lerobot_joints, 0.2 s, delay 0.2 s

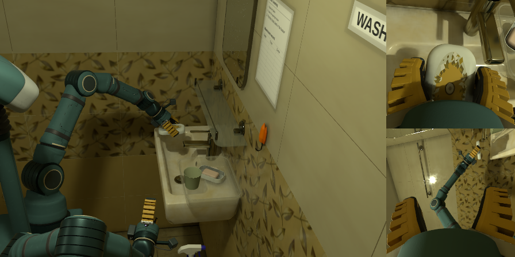R joints 30 30 23 138 90 71 -82, 425 -41 180, 25 94 21, 6 20 -98, 75. L joints 44 26 3 89 43 32 92, 579 549 111, 71 -13 -70, -15 -99 3, 66. Torso joints 14. Camera 352 -1001 1092, 17 83 -53, 99 -16 5
{"right_j1.pos": 29.9, "right_j2.pos": 29.7, "right_j3.pos": 22.7, "right_j4.pos": 138.3, "right_j5.pos": 90.2, "right_j6.pos": 71.1, "right_j7.pos": -81.5, "right_grip.pos": 87, "left_j1.pos": 44.0, "left_j2.pos": 25.6, "left_j3.pos": 2.7, "left_j4.pos": 88.6, "left_j5.pos": 42.7, "left_j6.pos": 32.4, "left_j7.pos": 92.3, "left_grip.pos": 75, "t1.pos": 13.9}

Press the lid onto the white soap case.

{"right_j1.pos": 29.9, "right_j2.pos": 29.7, "right_j3.pos": 22.6, "right_j4.pos": 138.4, "right_j5.pos": 90.3, "right_j6.pos": 71.1, "right_j7.pos": -81.6, "right_grip.pos": 85, "left_j1.pos": 42.6, "left_j2.pos": 18.1, "left_j3.pos": 9.8, "left_j4.pos": 102.4, "left_j5.pos": 45.2, "left_j6.pos": 27.0, "left_j7.pos": 89.5, "left_grip.pos": 37, "t1.pos": 14.1}
